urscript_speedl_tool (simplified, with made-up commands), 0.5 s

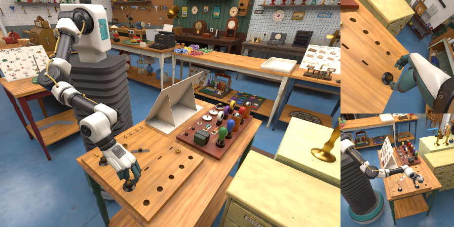R -147 530 437, 0 100 0, 88 0 -48, 47, tips 15 16 124, 24 78 125, 6 78 125, -10 40 66, -21 39 59. Base. Camera 597, 1 51 86, 100 -1 0

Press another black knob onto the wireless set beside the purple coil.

speedl(in_tool([-0.001, -0.004, 0.078, 0.02, 0.00, 0.00]), a=5)
rq_move(129)
set_thumb([0.000, 0.000, 0.000])
set_index([0.000, 0.000, 0.000])
set_middle([0.000, 0.000, 0.000])
set_ring([0.000, 0.000, 0.000])
set_little([0.000, 0.000, 0.000])
set_base([0.000, 0.000, 0.000])
